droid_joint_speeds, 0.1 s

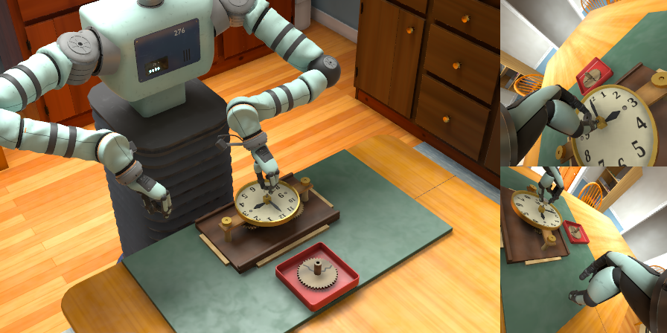R joints 67 87 -88 138 48 -47 75, 373 -221 187, 0 1 -100, 87 50 0, 15, tips 13 20 105, 12 58 106, 5 36 62. L joints 57 37 -72 119 63 -119 135, 415 68 140, 0 1 -100, -99 -14 0, 7, tips 14 -26 104, 14 -52 105, 5 -38 52. Torso joints 287. Base. Camera 1453 -682 1264, -64 43 -63, 58 81 -3

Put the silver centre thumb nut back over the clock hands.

[0.00, 0.00, 0.00, 0.00, 0.00, 0.00, 0.00, 0.82, 0.000, 0.000, 0.000, 0.000, 0.000, 0.000, 0.000, 0.000, 0.000, -0.04, 0.00, -0.03, -0.03, -0.09, 0.06, -0.03, 1.00, 0.000, 0.000, 0.000, 0.000, 0.000, 0.000, 0.000, 0.000, 0.000, 0.000, 0.000, 0.000, 0.00]
